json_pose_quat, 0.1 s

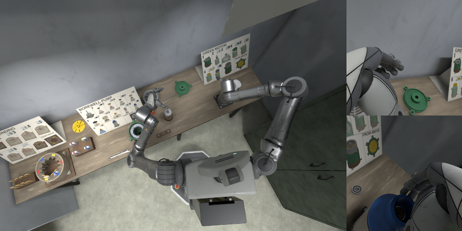R 617 -234 224, 0 -1 -100, 47 -88 0, 65, tips 12 10 134, 26 92 135, 7 92 135, -11 44 65. L 556 242 290, 19 -74 -64, -97 -26 1, 104, tips 8 15 130, 25 -117 132, 7 -117 133, -12 -118 128. Base. Camera 97 202 1436, 28 -1 -96, -7 -100 -1
{"right": {"position": [0.617, -0.234, 0.224], "rotation": [0.003, 0.970, 0.244, 0.000], "gripper": 0.065, "thumb": [0.012, 0.010, 0.134], "index": [0.026, 0.092, 0.135], "middle": [0.007, 0.092, 0.135], "ring": [-0.011, 0.044, 0.065]}, "left": {"position": [0.556, 0.242, 0.290], "rotation": [0.261, 0.718, -0.552, 0.334], "gripper": 0.104, "thumb": [0.008, 0.015, 0.130], "index": [0.025, -0.117, 0.132], "middle": [0.007, -0.117, 0.133], "ring": [-0.012, -0.118, 0.128]}, "base": [0.000, 0.000, 0.000]}

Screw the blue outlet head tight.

{"right": {"position": [0.616, -0.234, 0.225], "rotation": [-0.001, 0.880, 0.476, 0.001], "gripper": 0.066, "index": [0.026, 0.093, 0.135], "middle": [0.007, 0.093, 0.135], "ring": [-0.011, 0.043, 0.070]}, "left": {"position": [0.555, 0.241, 0.291], "rotation": [0.260, 0.719, -0.552, 0.334], "index": [0.025, -0.118, 0.132], "ring": [-0.012, -0.117, 0.129]}}
